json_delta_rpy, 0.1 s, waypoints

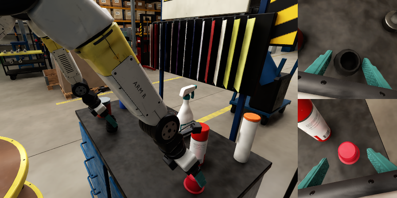R 723 -290 85, 50 -2 -87, -5 -100 0, 94. L 652 211 53, 50 2 -87, 4 -100 0, 73. Camera 389 -540 514, 52 76 -39, 82 -57 -1

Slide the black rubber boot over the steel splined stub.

{"right": {"position": {"x": 0.0, "y": -0.8, "z": 0.5}, "rotation": {"roll": 0.0, "pitch": -0.1, "yaw": 0.4}}, "left": {"position": {"x": 0.4, "y": 0.1, "z": -0.5}, "rotation": {"roll": 0.0, "pitch": -0.2, "yaw": 0.3}, "grip": 0.65}}
